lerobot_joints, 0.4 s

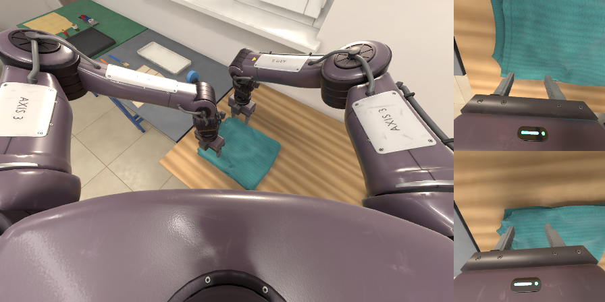R joints 91 2 -120 56 -64 17 3, 578 -41 77, 0 0 -100, -57 -82 0, 64. L joints 94 24 -118 106 -64 -3 136, 405 80 76, 0 0 -100, -57 -82 0, 65. Torso joints 755. Base. Camera 119 3 664, 43 2 -90, 4 -100 0
{"right_j1.pos": 91.0, "right_j2.pos": 2.2, "right_j3.pos": -120.2, "right_j4.pos": 56.4, "right_j5.pos": -64.4, "right_j6.pos": 17.0, "right_j7.pos": 2.6, "right_grip.pos": 58, "left_j1.pos": 94.3, "left_j2.pos": 23.8, "left_j3.pos": -117.6, "left_j4.pos": 106.3, "left_j5.pos": -64.3, "left_j6.pos": -3.3, "left_j7.pos": 136.1, "left_grip.pos": 59, "t1.pos": 755.0, "forward.pos": 0.0, "left.pos": 0.0, "turn_left.pos": 0.0}

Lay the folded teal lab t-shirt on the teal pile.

{"right_j1.pos": 90.2, "right_j2.pos": -2.0, "right_j3.pos": -121.0, "right_j4.pos": 50.3, "right_j5.pos": -65.0, "right_j6.pos": 19.3, "right_j7.pos": 1.4, "right_grip.pos": 58, "left_j1.pos": 94.8, "left_j2.pos": 26.5, "left_j3.pos": -118.2, "left_j4.pos": 105.5, "left_j5.pos": -63.8, "left_j6.pos": -2.6, "left_j7.pos": 132.7, "left_grip.pos": 59, "t1.pos": 755.0, "forward.pos": 0.0, "left.pos": 0.0, "turn_left.pos": 0.0}
